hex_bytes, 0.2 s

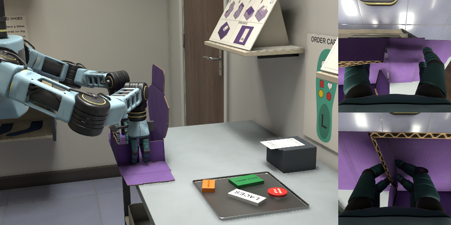R -113 508 1429, 1 100 0, -25 0 97, 0, tips 19 -8 131, 19 7 130, -19 8 130, -19 -6 130. L -195 502 1642, -1 100 6, -23 -6 97, 112, tips 19 66 131, 19 -67 131, -19 -67 131, -19 67 131. Base. Camera 1326, -1 24 97, 100 3 0

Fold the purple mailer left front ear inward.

800800800800800800FFF800800800800800800800800800800800800800800800800800800001800800800800800800800800800800800800800800800
